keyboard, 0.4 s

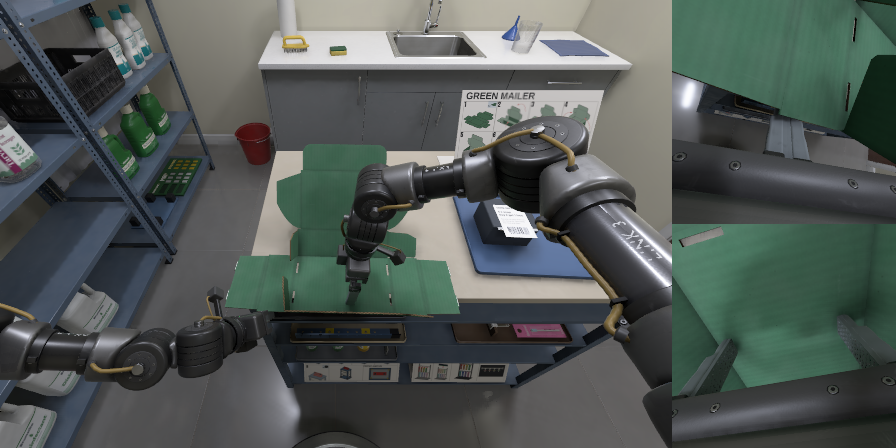R 36 626 382, -12 99 1, -4 0 -100, 110. L -162 666 306, 35 71 62, 91 -42 -3, 0. Base. Head 0 48. Camera 1521, 0 74 67, 100 0 0

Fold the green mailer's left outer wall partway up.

L> r34 s1 k1 e1 l5
